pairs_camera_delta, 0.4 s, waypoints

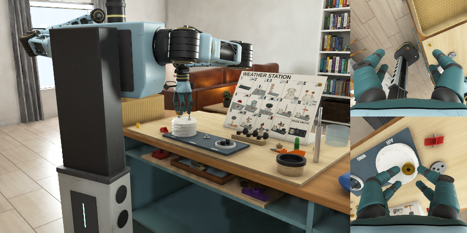R 35 -28 1416, 2 97 23, -34 -21 92, 33, tips 18 -25 131, 19 25 131, -19 24 131, -19 -24 131. L -354 -248 1501, 2 97 24, 94 -10 32, 94, tips 19 55 131, 19 -55 131, -19 -55 131, -19 55 131. Base. Camera 1292, -2 -97 -23

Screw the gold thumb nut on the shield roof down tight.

R: position x=+0 y=+2 z=+2 rotation rx=-0.1 ry=-6.5 rz=-1.6 grip=-1 thumb thumb_x=+0 thumb_y=+0 thumb_z=+0 index index_x=+0 index_y=+0 index_z=+0 middle middle_x=+0 middle_y=+0 middle_z=+0 ring ring_x=+0 ring_y=+0 ring_z=+0 | L: grip=+1 thumb thumb_x=+0 thumb_y=+1 thumb_z=+0 index index_x=+0 index_y=+0 index_z=-1 ring ring_x=+0 ring_y=+0 ring_z=+0 | base forward=+0 left=+0 turn_left=+0.0
